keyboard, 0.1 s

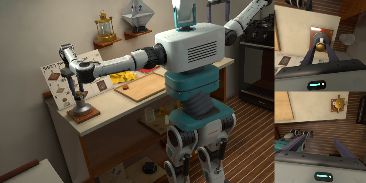R 473 431 1769, 0 100 0, 91 0 41, 128. L -437 646 1419, 0 100 0, -60 0 -80, 49. Base. Camera 1648, -6 44 90, 99 13 0

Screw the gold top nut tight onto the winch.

L> q2
